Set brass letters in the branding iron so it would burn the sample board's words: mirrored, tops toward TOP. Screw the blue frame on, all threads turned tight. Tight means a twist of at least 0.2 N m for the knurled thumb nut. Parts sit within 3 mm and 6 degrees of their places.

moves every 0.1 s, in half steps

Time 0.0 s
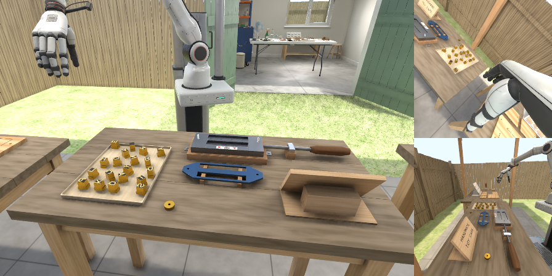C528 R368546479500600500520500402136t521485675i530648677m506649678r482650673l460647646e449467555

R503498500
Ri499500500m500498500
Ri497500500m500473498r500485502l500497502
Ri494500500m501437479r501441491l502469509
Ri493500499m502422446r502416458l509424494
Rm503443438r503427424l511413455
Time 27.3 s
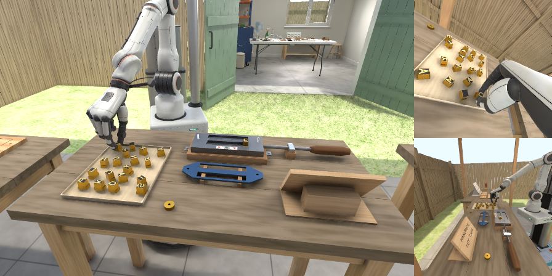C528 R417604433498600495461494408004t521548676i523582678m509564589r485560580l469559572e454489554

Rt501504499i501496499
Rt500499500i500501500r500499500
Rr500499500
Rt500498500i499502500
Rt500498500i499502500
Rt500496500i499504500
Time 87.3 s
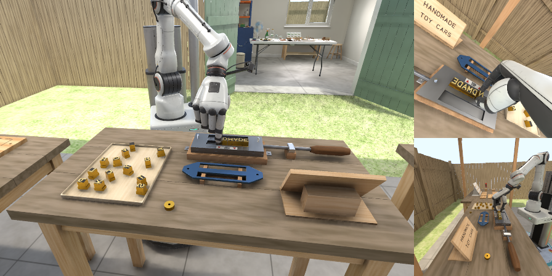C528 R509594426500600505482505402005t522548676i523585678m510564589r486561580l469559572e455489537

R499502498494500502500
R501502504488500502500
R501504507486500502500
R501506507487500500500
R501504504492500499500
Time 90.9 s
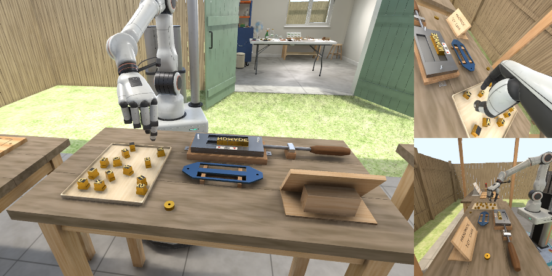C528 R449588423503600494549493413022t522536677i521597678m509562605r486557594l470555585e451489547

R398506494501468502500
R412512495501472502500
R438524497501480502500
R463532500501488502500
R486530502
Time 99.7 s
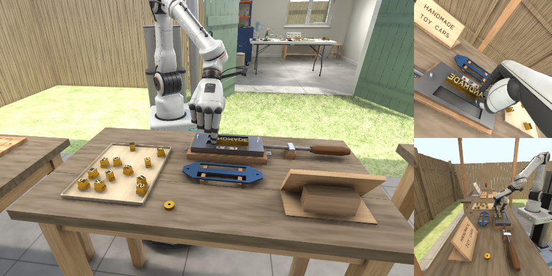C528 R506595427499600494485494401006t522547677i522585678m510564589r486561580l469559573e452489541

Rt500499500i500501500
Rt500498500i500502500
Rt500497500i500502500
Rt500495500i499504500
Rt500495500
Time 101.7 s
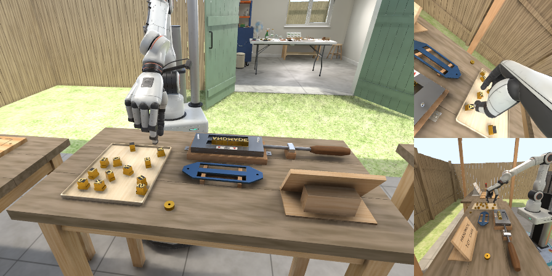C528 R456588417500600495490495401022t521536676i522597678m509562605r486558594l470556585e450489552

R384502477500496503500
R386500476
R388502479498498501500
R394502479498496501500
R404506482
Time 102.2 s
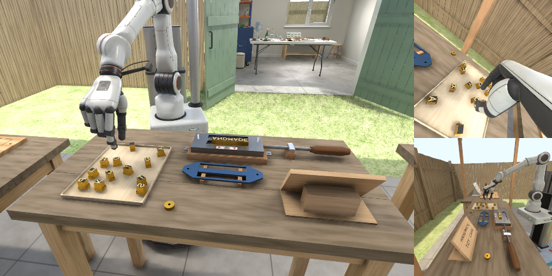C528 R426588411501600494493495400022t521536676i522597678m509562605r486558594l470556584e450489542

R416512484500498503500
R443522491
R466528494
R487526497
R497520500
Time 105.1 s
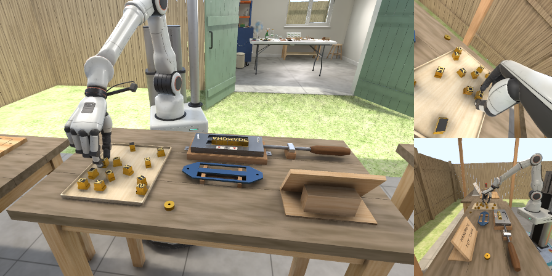C528 R415604408500600494496494400014t522541676i522592678m509561605r486557594l470555584e445490529

Rt500503500i500496500
Rt500503500i500496500
Rt499504500i500496500
Ri500496500
Rt500504500i501495500
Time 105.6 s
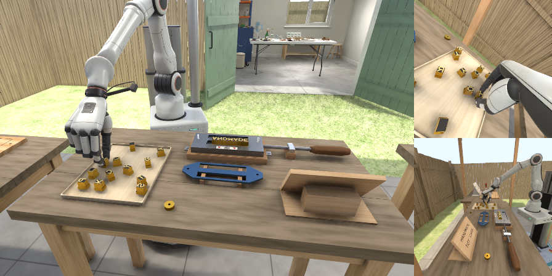C528 R415604408500600494496494400007t521546677i522586678m509562606r486557594l469555585e445490529

Rt501500500i500499500
Rt501505499i501496499m500500498r500500498l501500498
Rt501510497i501492497m500499495r500500496l501501496
Rt501513496i502489496r500500496
R500496500m500500495r500500496l501501496
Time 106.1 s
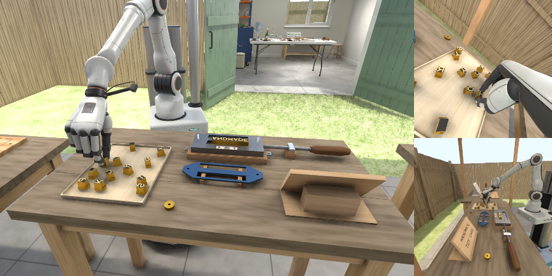C528 R415604409500600494496494400004t521547676i522585678m509561602r486557591l470556582e445490529

R500484500t501512497i502488497m500500495r500500496l501501496
R501468502r500500496
R507446505m500500496r500501496l500501497
R521432506i501488496m500500496r500501496l500501497
R556440513502502499500
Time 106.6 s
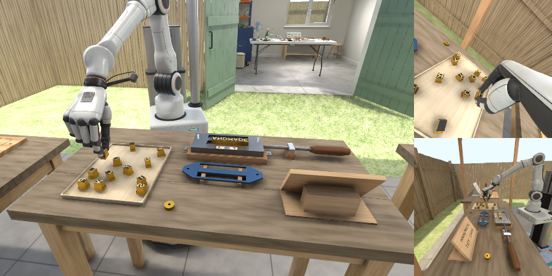C528 R417594409500600494496494400004t521547676i523584678m510561596r486558585l470558577e447489535

R590460521505504496500m500500496r500501496l500501497
R611478527505504496500m500500496l500501497
R620484528505502496500
R620486528505502496500m500501497r499502498
R621486529505504493500
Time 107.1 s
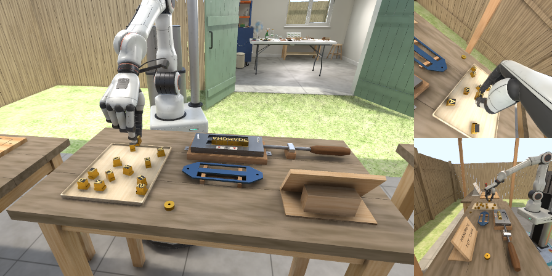C528 R445587416502600497493497400005t521547676i522584678m510562590r486559581l469559573e451489548

R622488531505504493500m499502499l500500499
R622490528505504493500
R622490528505504493500
R621494529506502492500
R614498527506502492500
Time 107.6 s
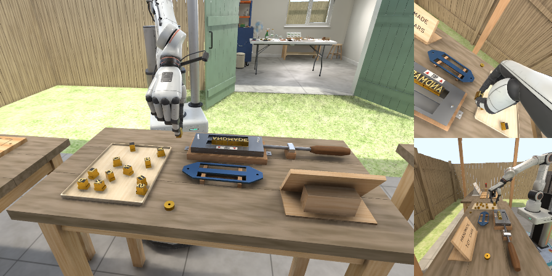C528 R479584424506600500489501401006t521547676i522584678m509564589r486560580l469559572e448489553

R603502523505502493500
R584508519503502495500
R565512516505502496500
R536516509
R513518503502500496500
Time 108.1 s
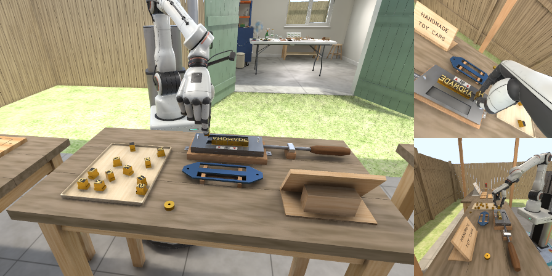C528 R499587428508600503486504401006t521547676i522584678m509564589r486560580l469559572e448489548

R498512501
hold
R498498501
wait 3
R497498500
hold
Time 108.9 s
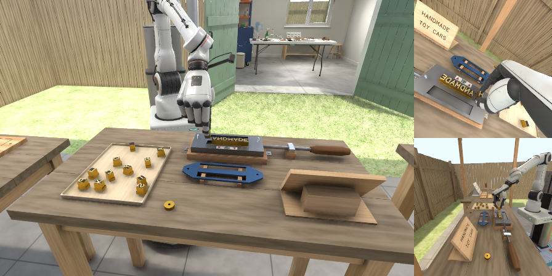C528 R499588428509600503487504401006t521547676i522584678m509564589r486560580l469559572e449489547

R497498500
hold
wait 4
R500514500500502500500
R503528500500506500500
R506524500
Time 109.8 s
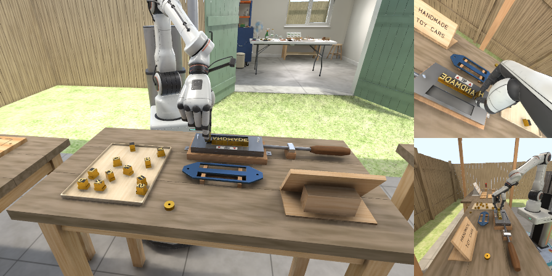C528 R500592428509600503484505401006t521547676i522584678m509564589r486560580l469559572e449489546

R506510500
R503502500
R501502502
R500504500500500503500
R500502500501500504500
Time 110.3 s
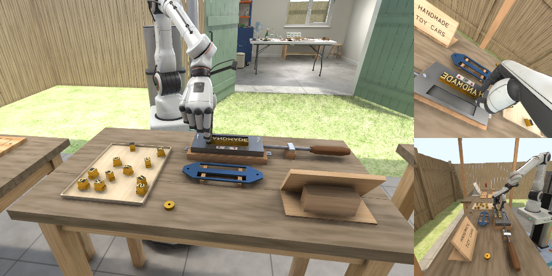C528 R501594428508600503484504401006t521547676i522584678m509564589r486560580l469559572e450489544

R500502497501500504500
R499502496500500506500
R499504498495500507500
R503506503489500509500
R502504506486500509500
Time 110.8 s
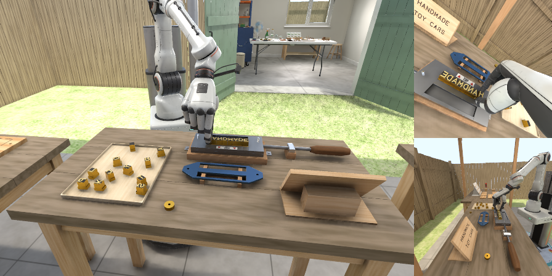C528 R501595427501600498484499401006t521547677i522584678m509564589r486560580l469559572e451489543

R501504507488500507500
R498504504493500504500
R498502501
hold
hold
Rt501506498i501495498
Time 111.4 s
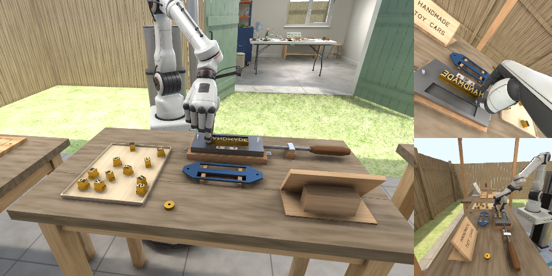C528 R501595428499600494484494401006t521547676i522584678m509564589r486560580l469559572e450489544

Rt501500500i500499500
Rt500499500i500501500
Rt500498500i500501500
Rt500497500i500502499
Rt500496500i499502499
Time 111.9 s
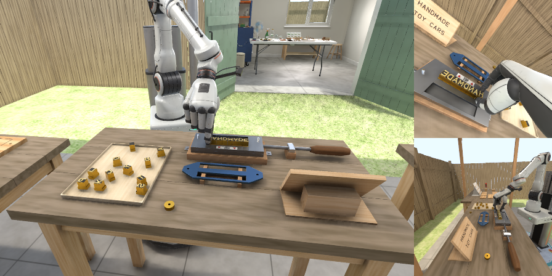C528 R501595428499600494484494402008t521546676i522587678m509564589r486560580l469559572e450489544

Rt500495501i499503500
Ri499502500
R498496501t500495501
R498484501
R489470491500490500500t500492500i500506500m500498504r500500504l501498504
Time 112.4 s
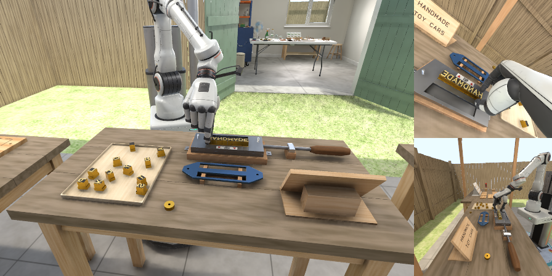C528 R501594428499600494484494402015t521541677i522589678m509564589r486560580l469559572e450489544

R473462473500476500500t501495500i500507501m500497506r501498505l500498504
R461468462500468500500m500499510r501496506l500497508
R462482464500470500500r501498508l500499505
R469494469499474498500m500500505r499500506l501499504
R471498472499476498500m500500503r499500506l501500502
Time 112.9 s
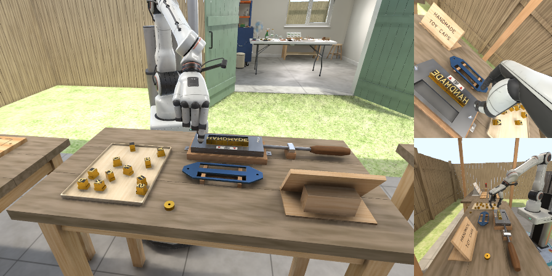C528 R493588419500600494509494401022t522536677i522597679m509562600r487557590l469556580e450489546

R471498472499476498500m500500503l501500502
R470498470500476500500t500501500m500500503r500500503l501500502
R470498470498476501500m500500503l501500503
R470500470497476500500m500500503r500500501
R470498470499474498500
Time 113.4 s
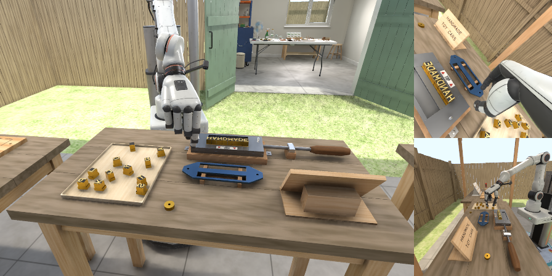C528 R486588412501600495529494404021t522536677i522597679m509561603r486557594l470556583e451489540

R470500470500474500500m500501502
R473498471500476500500
R471498469499474498500
R462498461499466498500
R455500452500460500500
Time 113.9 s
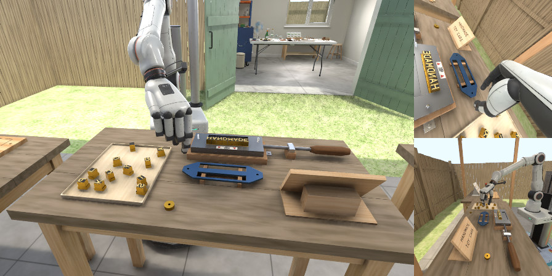C528 R477588402503600495555494417021t522537677i522597679m509562606r486557594l470556584e451490528

R449500446500456500500
R445500444500454500500
R441500439499450498500
R439502436500448500500
R441506439500450500500
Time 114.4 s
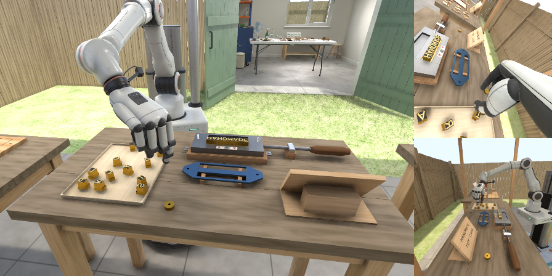C528 R463588386505600497586494449021t522537677i522597679m509562606r486557594l470556584e444500500

R449508446500454500500
R460514458500464500500
R471526472501476502500
R483530486501486502500
R493526495
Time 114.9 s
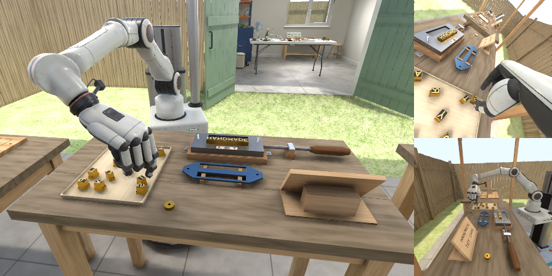C528 R453594376506600499597494477021t522537677i522597679m509562606r486557594l470556584e437517480

R500514500
hold
hold
hold
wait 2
R503498503
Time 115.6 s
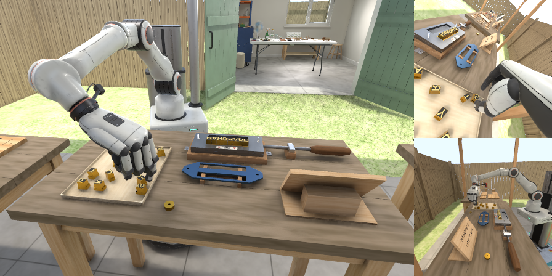C528 R453596375506600499597494477021t522537677i522597679m509562606r486557594l470556584e437518479

hold
hold
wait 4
R500508500t500505500i500495500
R500520500t500504499i500494499m500500499r500500499
R500528500t499502500i499496500m499500500r500500499
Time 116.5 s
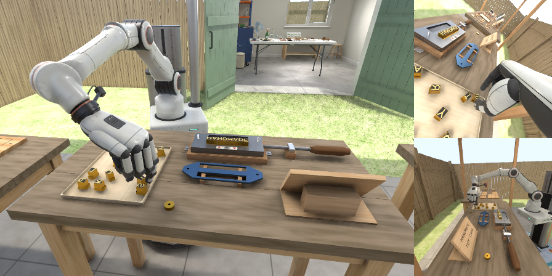C528 R453598375505600499597494477016t522540677i522593678m509562605r486557594l470556584e437518479

R500528500t500502499i500497499
R500526503t500506499i500493498m500500498r500500498l500500498
R500520503t500504500i500496500m500500501r500500501l500499500
Ri500497501m500500501r500500501
Rt499501501i499504501
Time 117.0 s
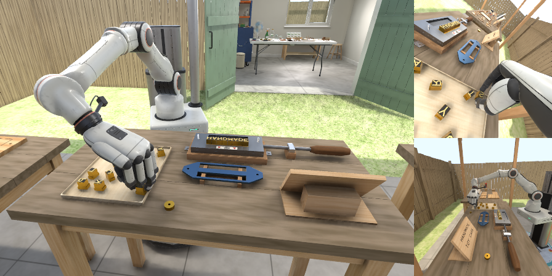C528 R453604375506600499597494477009t522544676i522588678m509562605r486557594l470555584e437520478

Rt500503501
Rt500504500
Rt500505500i500502500
Rt500506500
Rt500505500i501501500m499500499
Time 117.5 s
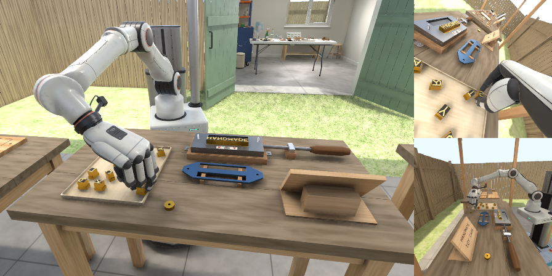C528 R453604375505600499597494477006t521549677i522590678m509562606r486557594l470555584e437519478

Rt500502499i501498499
R501500502t501505498i501493499m500500497r500501498l501501498
Rt501510496i501489497m500499495r500500496l501501496
Rt501512496i500489497m501500495r500500496
R500496503t501513496m501500495r500500496l501501496
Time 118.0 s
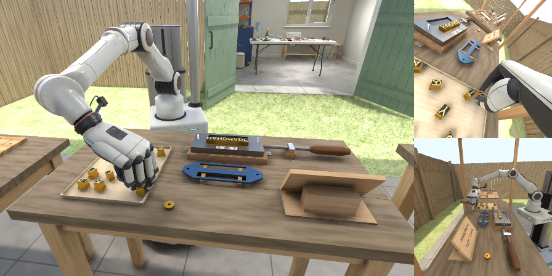C528 R453604375505600499597494477003t521550676i523587677m509562601r486557590l470556581e437520478

R500484503m501500496r500500496l501501496
R501468502m500500496r500500496
R505444506499504498500m500500496r500501496l500501497
R516430513499508498500i502490497m500500496r500501496l500501497
R537440529499520498500m500500496r500501496l500501497
